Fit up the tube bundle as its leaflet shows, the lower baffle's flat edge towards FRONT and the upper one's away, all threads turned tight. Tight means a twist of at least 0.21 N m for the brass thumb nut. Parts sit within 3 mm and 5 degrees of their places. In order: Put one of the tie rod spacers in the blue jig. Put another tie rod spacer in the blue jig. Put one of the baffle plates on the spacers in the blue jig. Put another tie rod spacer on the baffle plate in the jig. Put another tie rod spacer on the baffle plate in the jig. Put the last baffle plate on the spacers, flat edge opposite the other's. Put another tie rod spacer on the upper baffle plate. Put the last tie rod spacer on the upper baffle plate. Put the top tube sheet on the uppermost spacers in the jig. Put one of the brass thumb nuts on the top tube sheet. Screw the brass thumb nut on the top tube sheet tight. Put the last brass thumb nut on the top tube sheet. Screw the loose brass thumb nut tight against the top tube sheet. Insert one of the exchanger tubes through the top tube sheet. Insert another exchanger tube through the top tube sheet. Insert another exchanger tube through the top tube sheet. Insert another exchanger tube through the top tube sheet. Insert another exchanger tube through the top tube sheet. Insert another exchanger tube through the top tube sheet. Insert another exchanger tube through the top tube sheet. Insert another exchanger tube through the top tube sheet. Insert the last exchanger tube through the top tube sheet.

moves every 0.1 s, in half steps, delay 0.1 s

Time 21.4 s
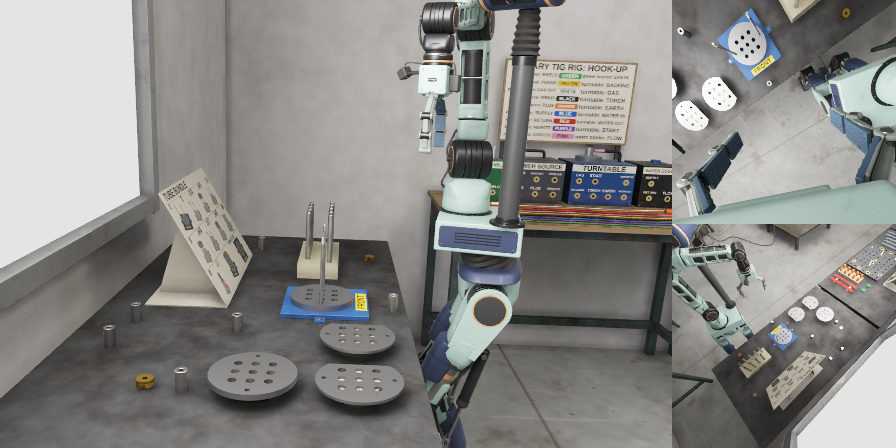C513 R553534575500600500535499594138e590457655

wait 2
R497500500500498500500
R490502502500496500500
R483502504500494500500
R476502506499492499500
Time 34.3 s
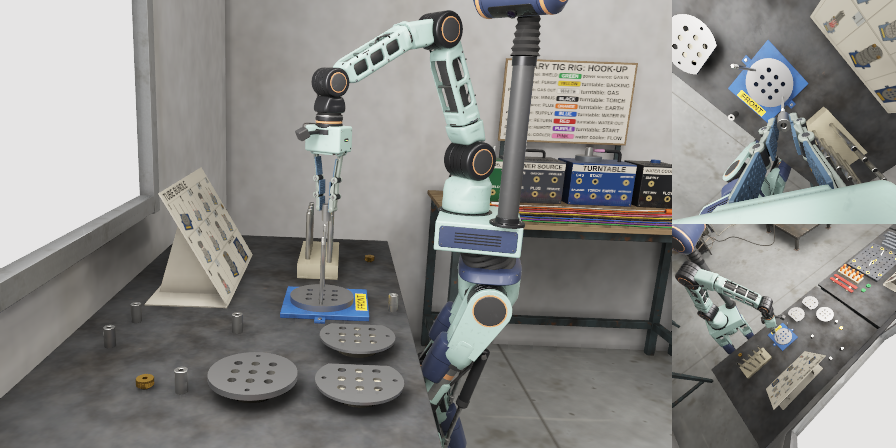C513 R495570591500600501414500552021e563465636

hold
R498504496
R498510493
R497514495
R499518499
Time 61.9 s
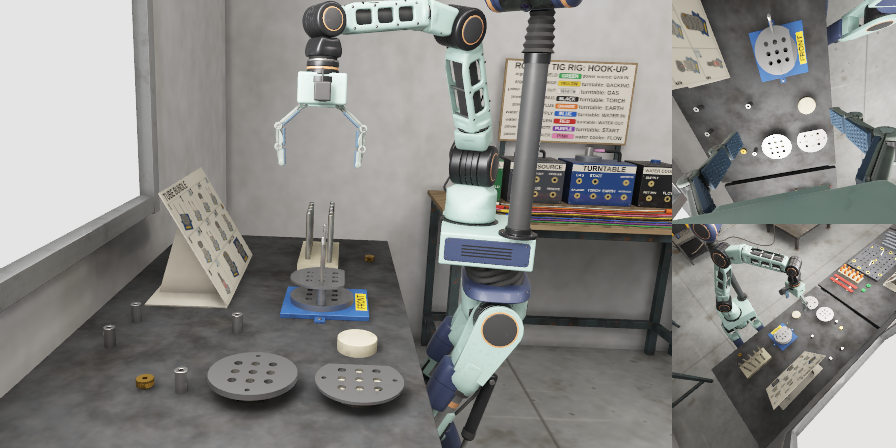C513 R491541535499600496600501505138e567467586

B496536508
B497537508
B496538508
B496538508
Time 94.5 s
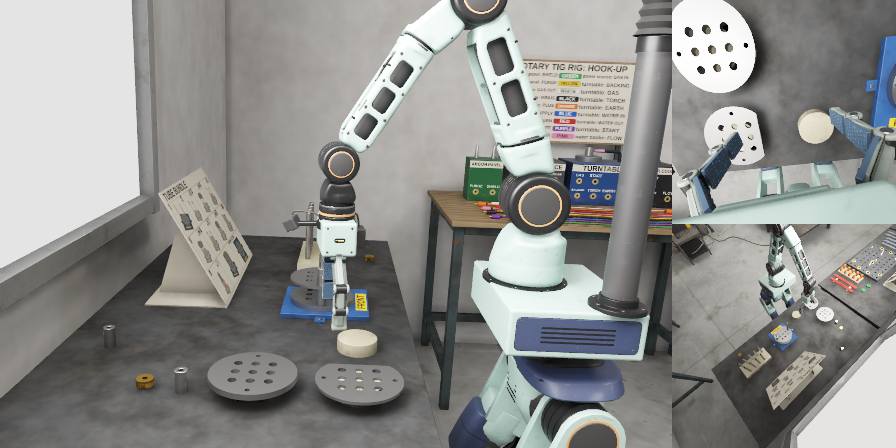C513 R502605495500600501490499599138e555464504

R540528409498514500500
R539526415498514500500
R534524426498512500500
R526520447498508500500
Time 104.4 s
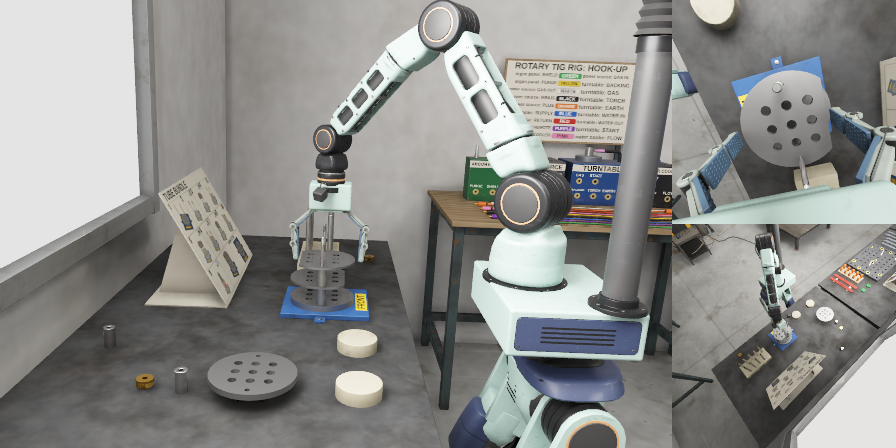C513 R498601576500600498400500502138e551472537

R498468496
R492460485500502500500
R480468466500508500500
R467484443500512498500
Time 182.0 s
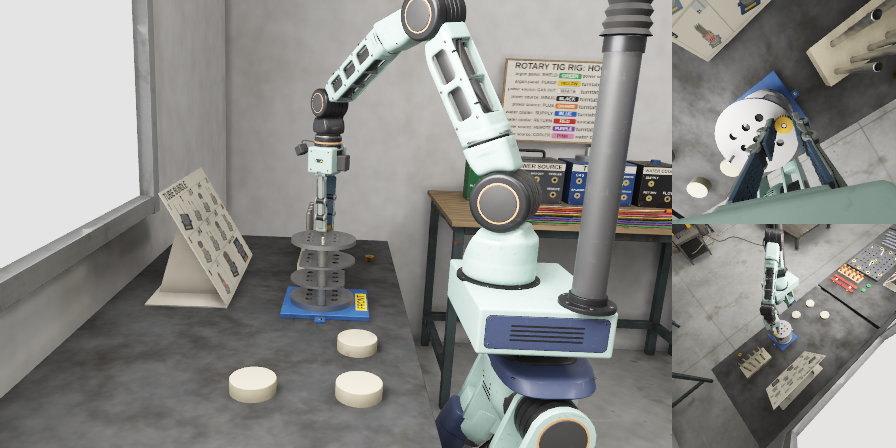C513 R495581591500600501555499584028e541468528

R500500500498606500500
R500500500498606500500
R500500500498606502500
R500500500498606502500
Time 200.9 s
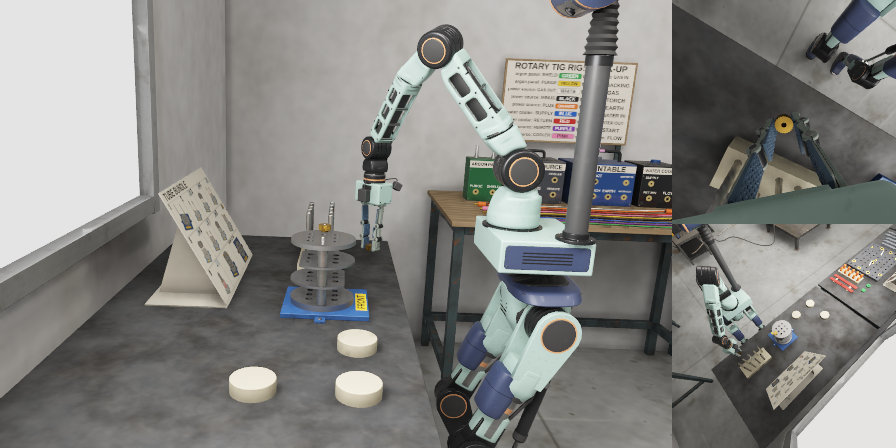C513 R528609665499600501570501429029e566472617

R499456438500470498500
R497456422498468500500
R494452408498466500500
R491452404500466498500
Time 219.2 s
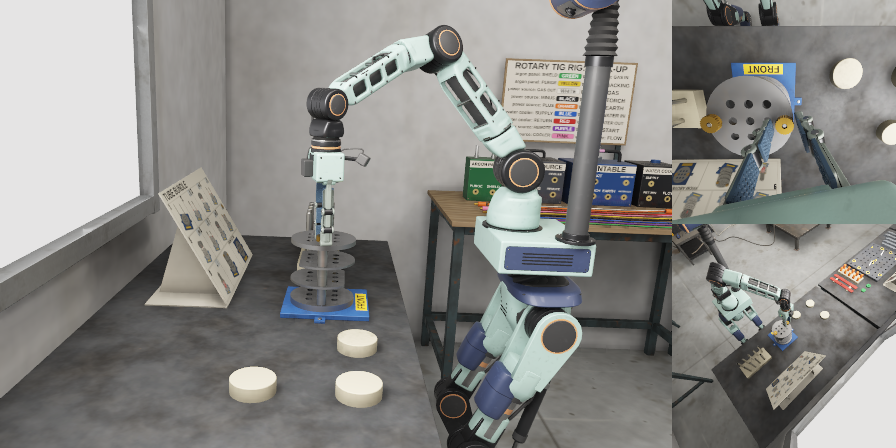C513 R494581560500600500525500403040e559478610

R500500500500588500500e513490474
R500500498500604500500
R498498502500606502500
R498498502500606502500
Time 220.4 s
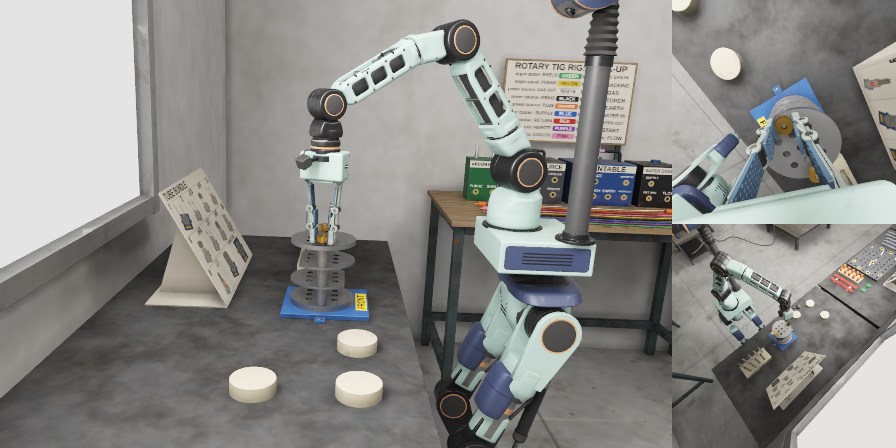C513 R494581560500600500412500547028e566474596

R500498502502606500500
R500498502502606500500
R502498502500606500500
R502498502500606500500
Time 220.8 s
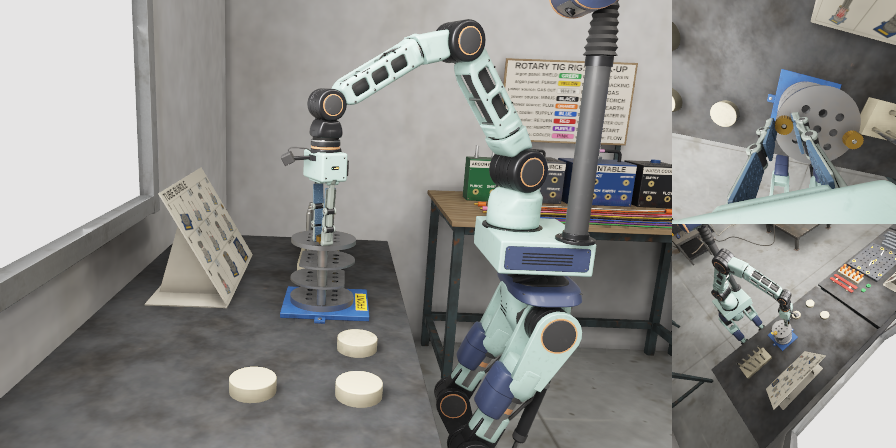C513 R494581560500600500471500596028e568474592

R502498502502606498500
R502498502500604498500
R502498500500604500500
R502498500502606500500
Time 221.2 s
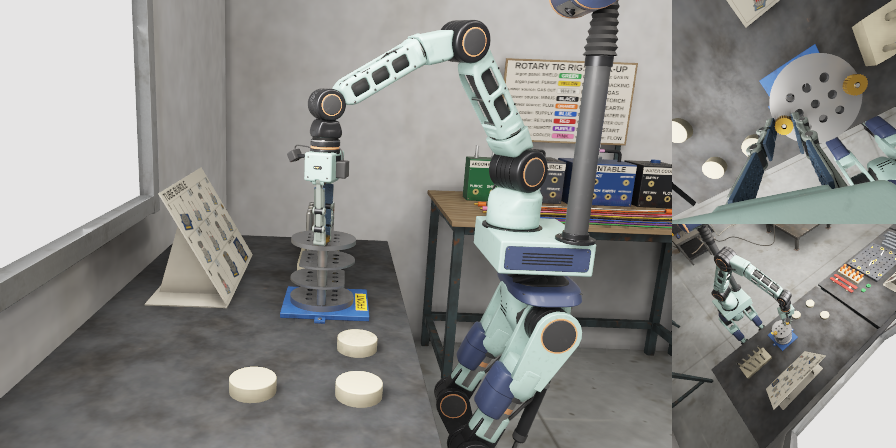C513 R494581560500600500547500588028e570474588

R502498500500608500500e511504471
R502498500500606500500
R500498500500604498500
R500498500500606498500
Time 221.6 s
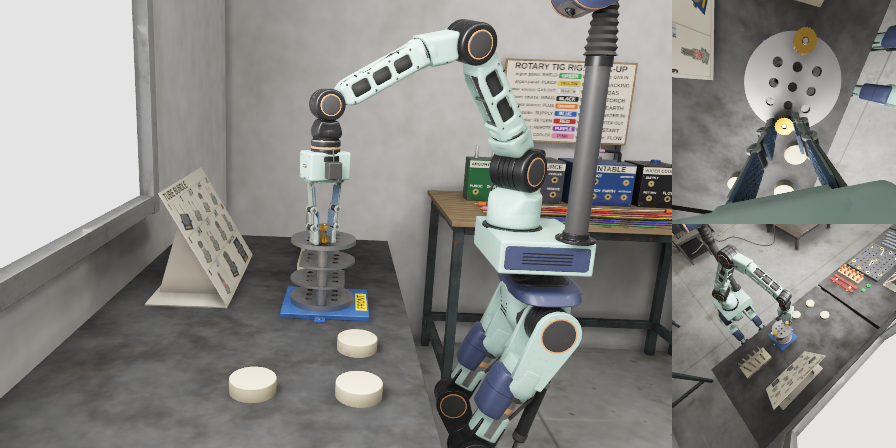C513 R494581560500600500596500528028e572475582

R500498498502606498500
R500498498502606498500
R500498498500600498500
R500498498500576500500
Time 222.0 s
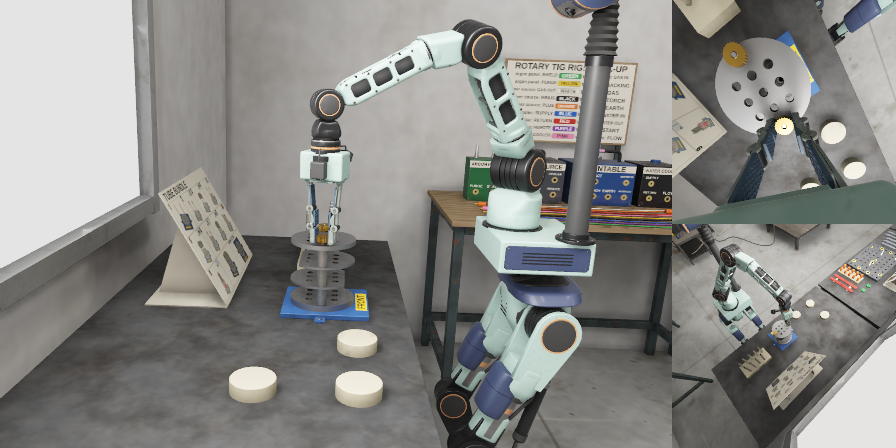C513 R494581560500600500588500452028e574476577

R498498498500550500500
R498498498500538498500
R498498498500534498500
R498498500500534500500
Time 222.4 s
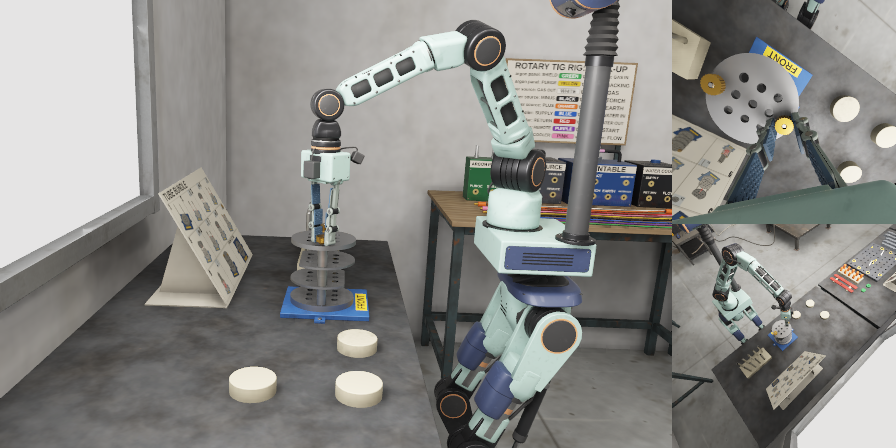C513 R494581560500600500567500426028e574477575

R498498500500532500500
R498498500500520500500
hold
hold
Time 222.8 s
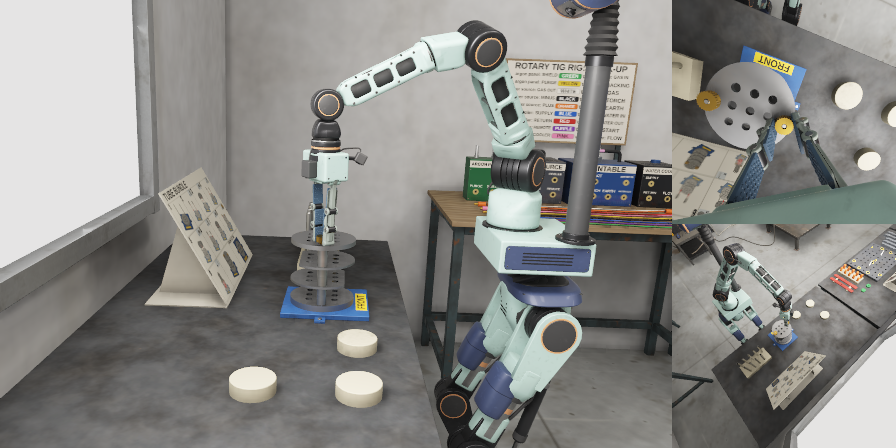C513 R494581560500600500555500416028e575478574

R498498500500456500511
R498498500500410500500
R500500500500394500500
R500502500500394500500
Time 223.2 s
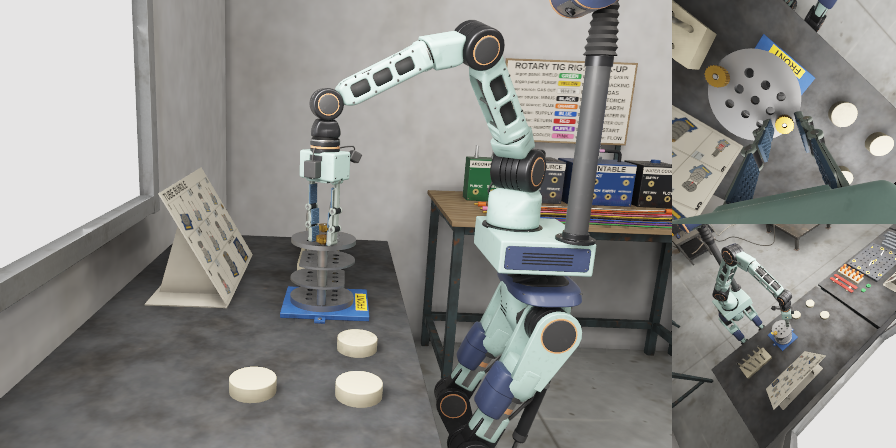C513 R494581560500600501589500455039e574476578

R500500500500394500500
R500500500498396500500
R500500500498394500500
R502500500500394500500
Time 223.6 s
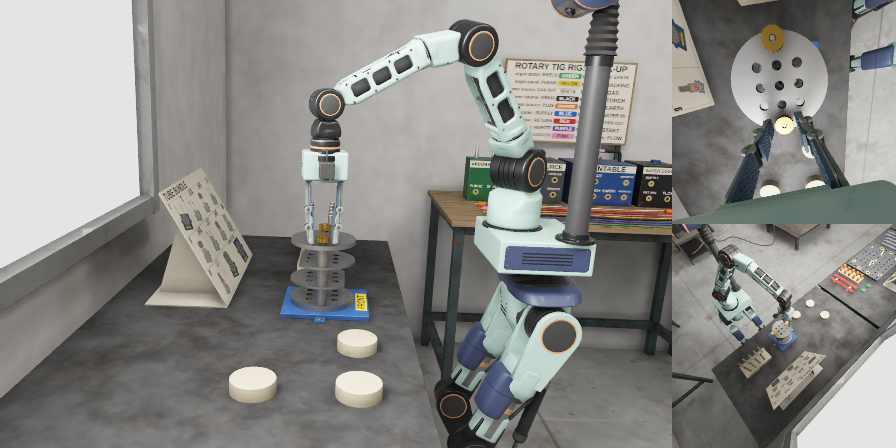C513 R494581560500600500595500532039e572475583

R500500500500394500500
R500500500500396500500
R500500500500394500500
R500500500500394500500
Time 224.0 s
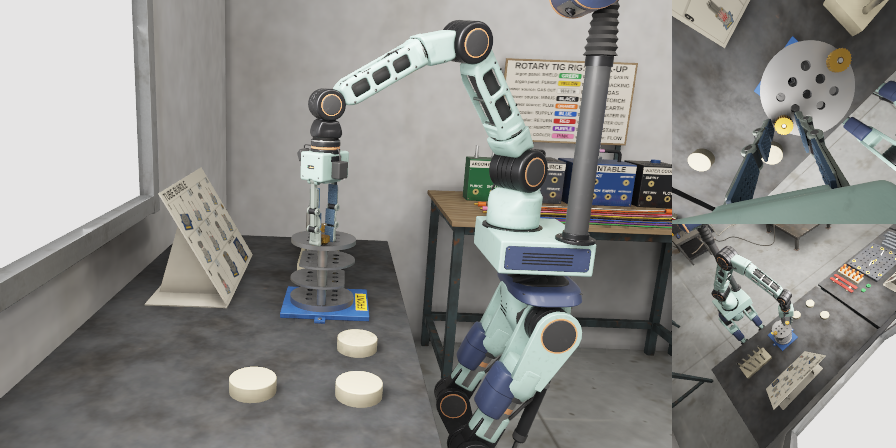C513 R494581560500600501544499590039e570474588

R500500500500394500500
R500500500500394500500
R500500500500394500500
R500500500500394500500
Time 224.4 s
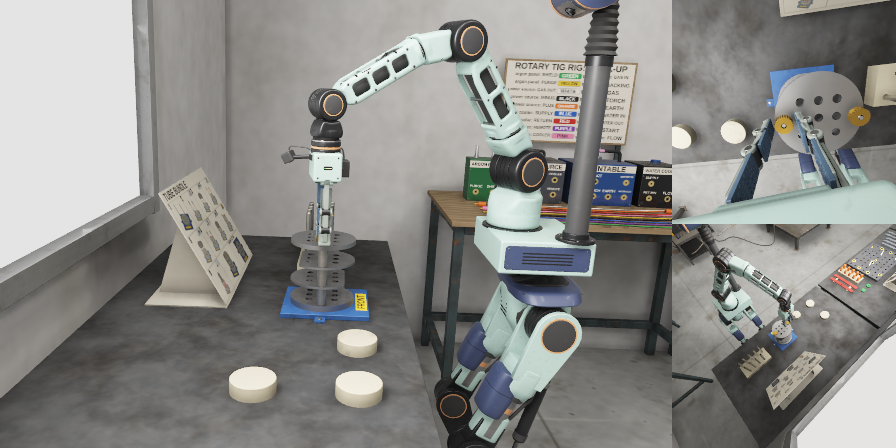C513 R494581560500600501466499594039e568474592

R500500500500396498500
R500500500500394498500
R500500500500394500500
R500500502500396500500
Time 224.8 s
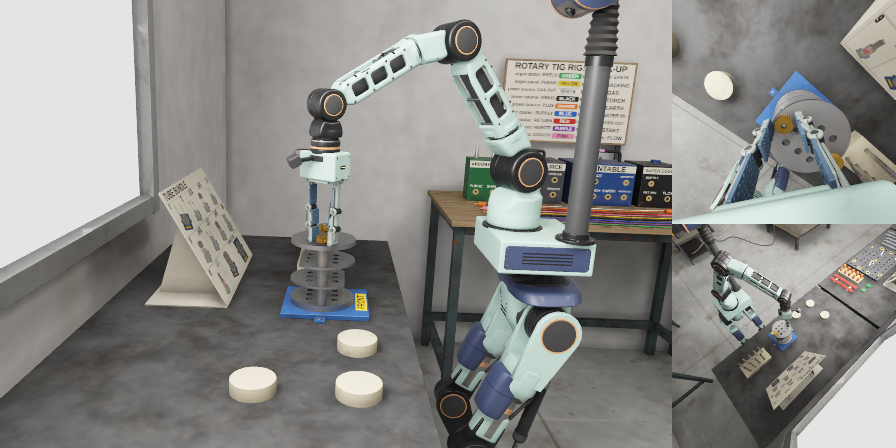C513 R494581560500600500409500542039e566474597

R500500500500396500500e494500515
R500500500500394500500
R502500500500394500500
R502500500500394498500
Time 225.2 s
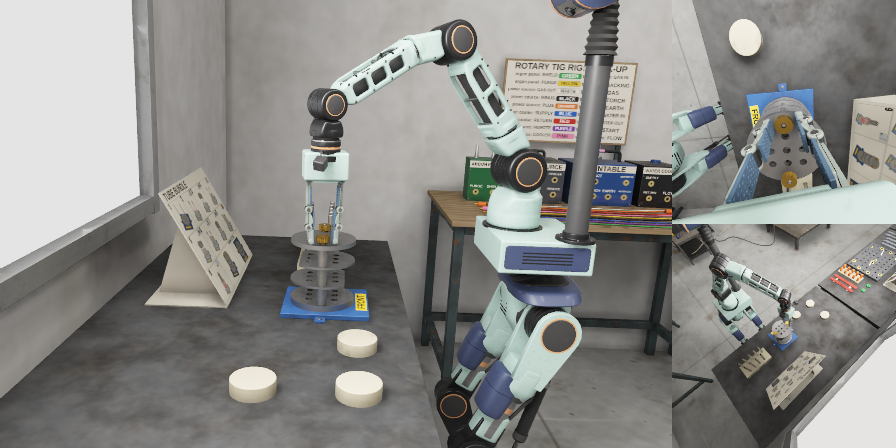C513 R494581560500600500406500465039e564475601

R500500500500394498500
R498500500500394500500
R500500500500396500500
R500502500500394500500
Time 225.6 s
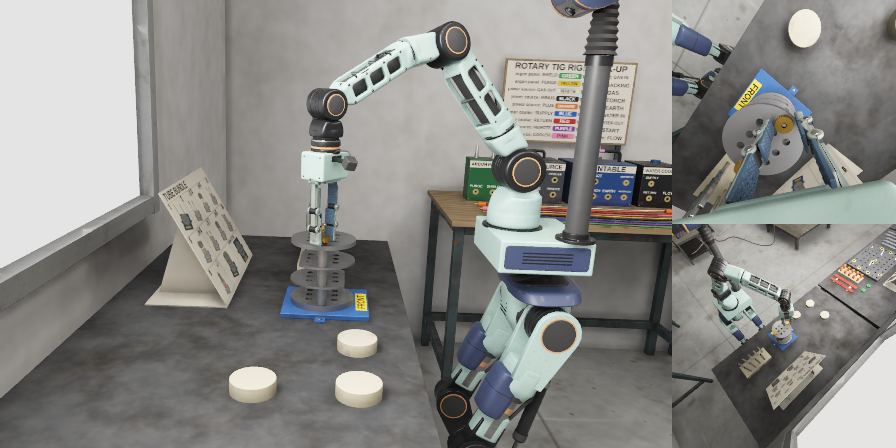C513 R494581560500600501459501409039e561476606

R500502500500394498500
R500500500500402498500
R500500500500438500500
hold
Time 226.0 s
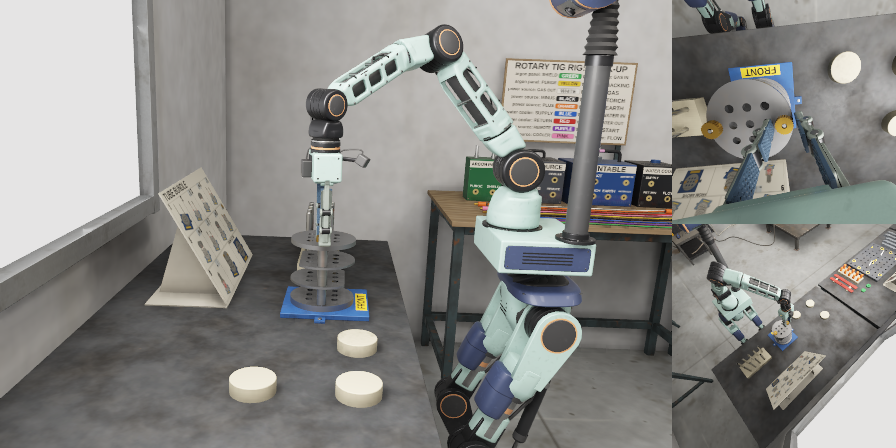C513 R494581560500600501524501403039e559478610

hold
hold
R500500500500544500461
R500500500500588500500
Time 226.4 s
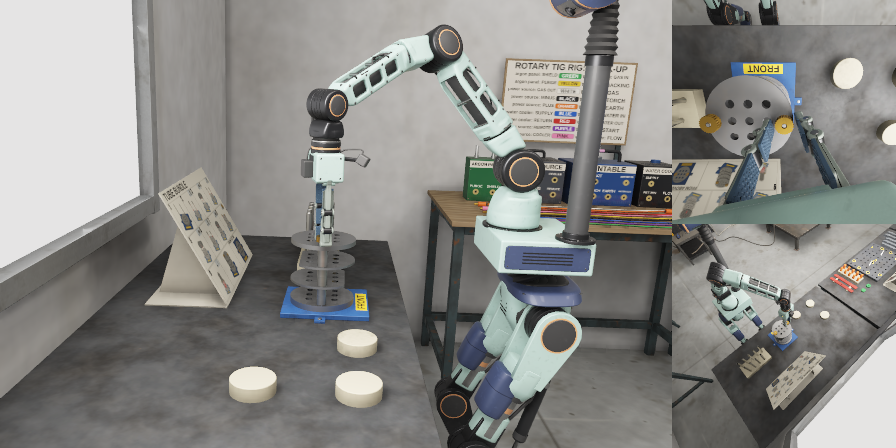C513 R494581560500600501513501401039e559477609

R500498500500606500500
R500498500500606500500
R500498502500606502500
R500498502500604502500
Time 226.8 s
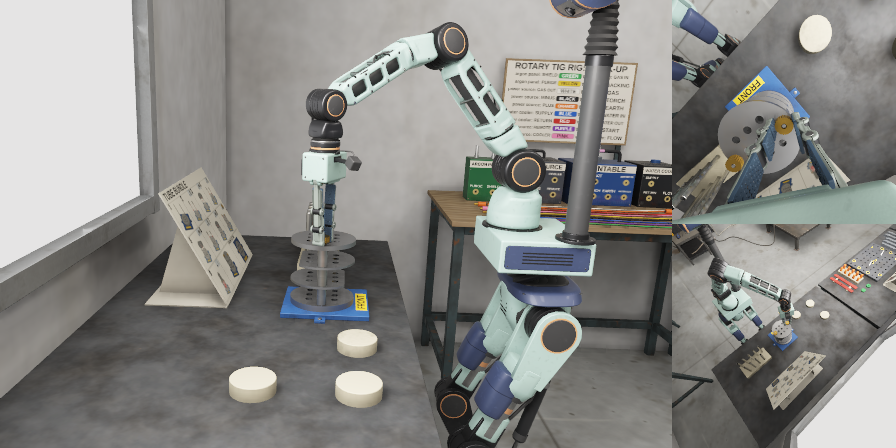C513 R494581560501600500439500421029e562476604

R500498502500606500500
R500498502500606500500
R500498502500606500500
R500498502500606500500
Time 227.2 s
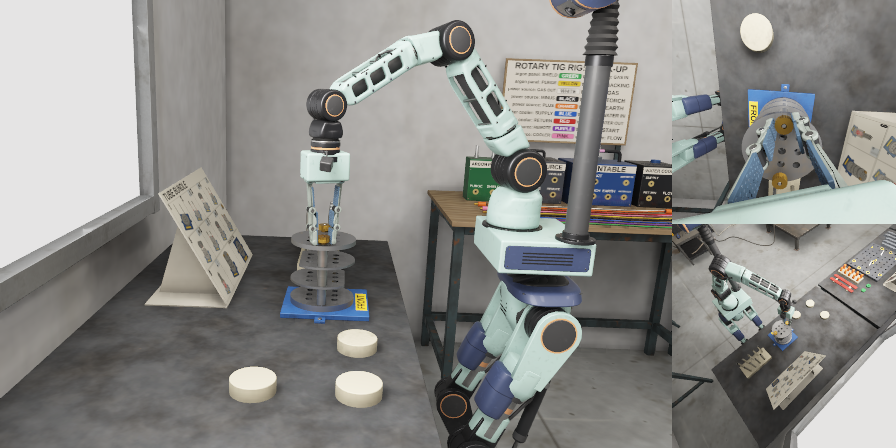C513 R494581560501600500401500488028e564475600

R500498502502606500500
R500498502502606500500
R500498502502606500500
R500498502500606500500
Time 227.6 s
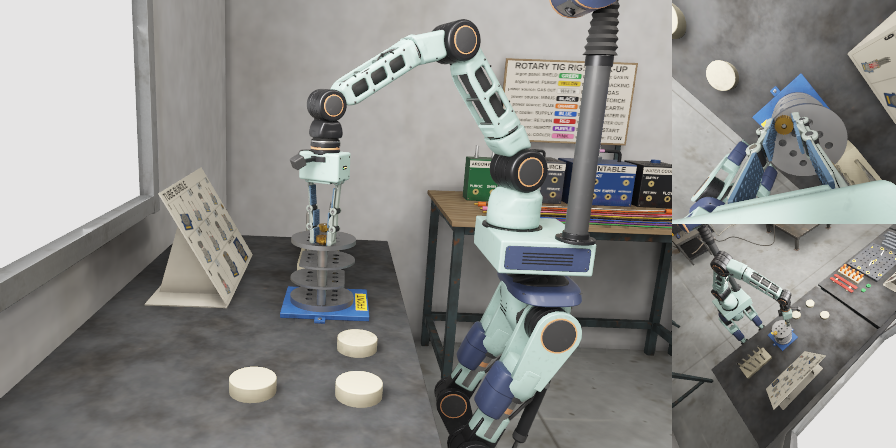C513 R494581560500600500422500563028e566474596

R500498502500606500500
R500498502502606500500e513500472
R500498502502604500500
R500498500502606500500
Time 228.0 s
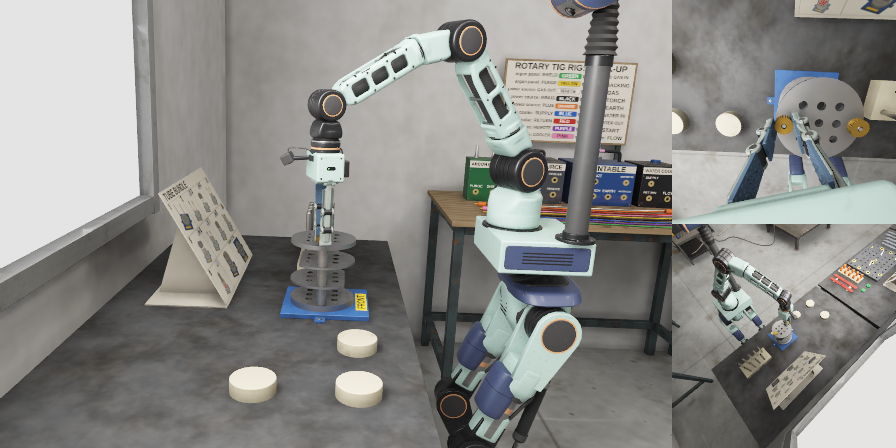C513 R494582560500600500490500599028e569474591

R500498500502606500500
R500498500502606500500
R500498500502606500500
R500498500500604500500
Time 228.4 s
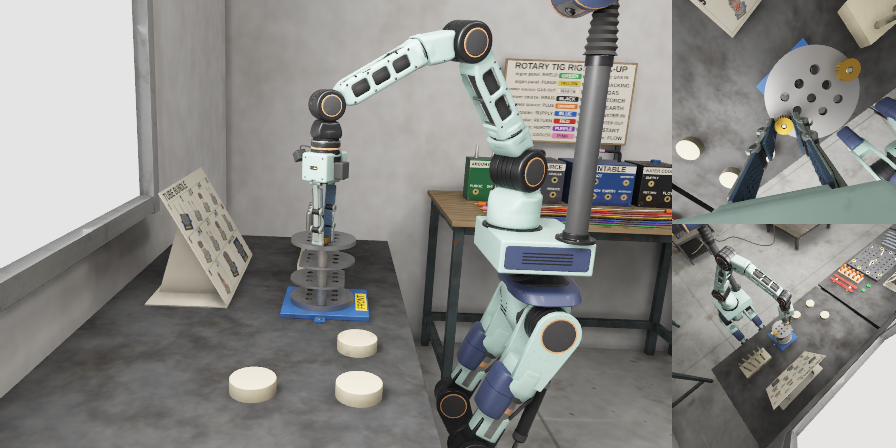C513 R494582560500600500564500577028e570474586

R500498500500606498500
R500498500502606498500
R500498500502606498500
R500498500502606500500
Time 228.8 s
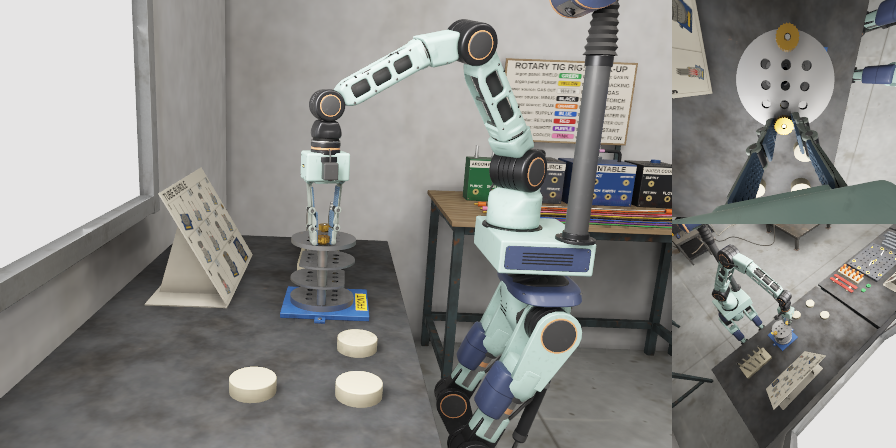C513 R494582560500600500600500509028e572475581

R500498500500606500500
R500498500500606498500
R500498500500606498500e509512469
R500498500500598498500
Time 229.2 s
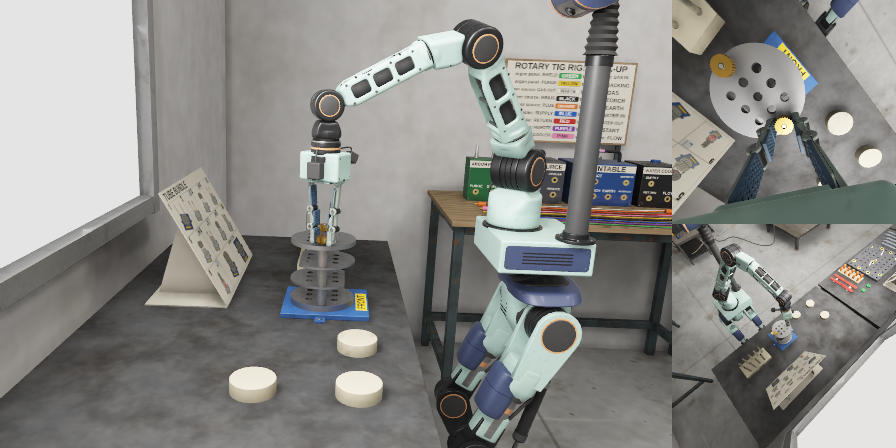C513 R494582560500600500576500435028e574477576

R500498500500562498500
R498498500500522500500
R498498500500504500500
hold
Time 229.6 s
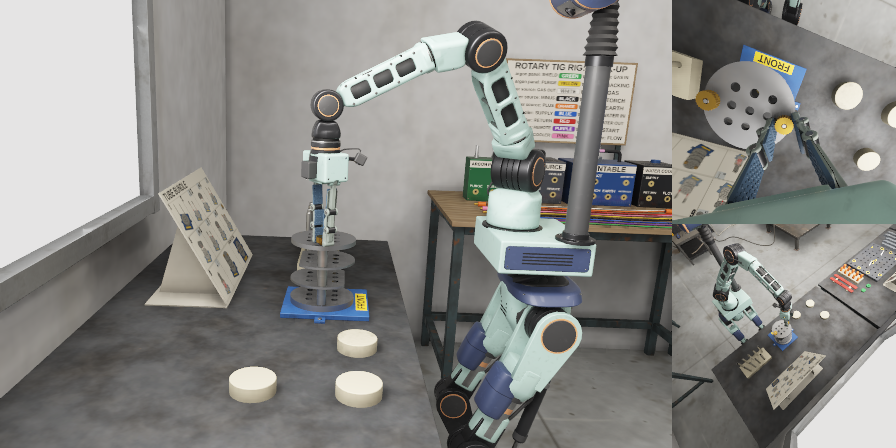C513 R494582560500600500555500417028e575478573

hold
R500498500500456500511
R500498500500410500500
R500498500500394500500
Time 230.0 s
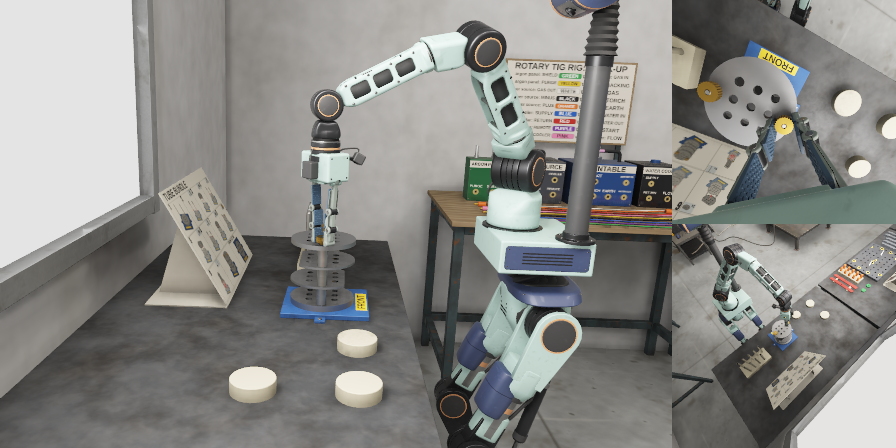C513 R494582560500600500579500438028e574477576

R500498500500394500500
R500498500498394500500
R500498500498394500500
R500500500500394500500
